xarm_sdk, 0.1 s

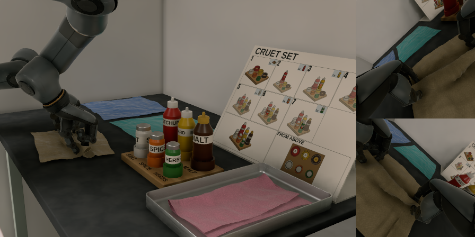R 407 -44 16, -4 -1 -100, 100 6 -4, 0, tips 18 38 120, 24 54 121, 6 44 70, -13 41 61. L 432 142 16, -3 1 -100, -100 7 3, 7, tips 17 -30 122, 25 -63 123, 6 -44 74, -13 -40 66. Base. Camera 93 -1015 390, 51 81 -28, 85 -53 1
right.set_servo_cartesian([406.8, -44.0, 15.9, -177.9, 0.3, 93.6])
right.set_gripper_position(0)
right.move_thumb(18.1, 38.5, 119.9)
right.move_index(24.2, 53.6, 120.6)
right.move_middle(5.6, 43.9, 69.8)
right.move_ring(-13.3, 40.7, 61.4)
left.set_servo_cartesian([432.5, 141.7, 16.0, 178.0, 0.5, -94.1])
left.set_gripper_position(62)
left.move_thumb(17.3, -29.8, 122.4)
left.move_index(25.0, -62.8, 123.4)
left.move_middle(5.6, -43.8, 73.7)
left.move_ring(-13.1, -40.3, 65.6)
base.move(0.0, 0.0, 0.0)

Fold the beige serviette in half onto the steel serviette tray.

right.set_servo_cartesian([406.1, -44.6, 15.6, -177.9, 0.4, 93.6])
right.move_thumb(18.1, 45.5, 118.9)
right.move_index(23.2, 47.6, 119.6)
right.move_middle(5.6, 43.9, 66.8)
right.move_ring(-13.2, 40.8, 59.3)
left.set_servo_cartesian([432.9, 141.7, 15.7, 178.0, 0.5, -94.1])
left.set_gripper_position(0)
left.move_thumb(18.3, -41.8, 119.4)
left.move_index(24.0, -51.8, 120.4)
left.move_middle(5.6, -43.9, 70.7)
left.move_ring(-13.1, -40.3, 62.6)
base.move(-0.1, 0.0, 0.0)
